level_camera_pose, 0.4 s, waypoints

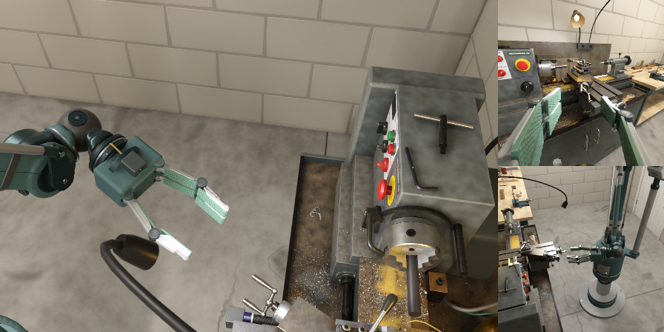R -88 748 448, 78 24 -58, -60 0 -80, 90. Camera 1867, 0 78 62, 100 0 0
R478687362578524442440500420090

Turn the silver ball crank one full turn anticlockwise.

done
